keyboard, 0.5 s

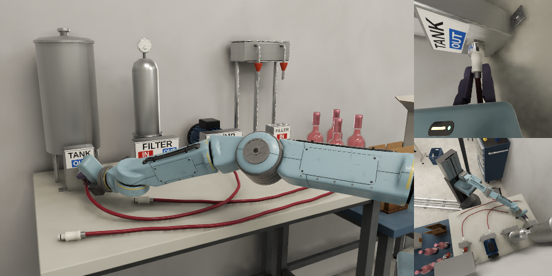R -337 350 935, -80 26 54, 48 82 32, 17. Base. Camera 392, 0 23 97, 100 0 0

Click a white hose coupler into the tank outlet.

> d1 z18 B 0 0 0.1
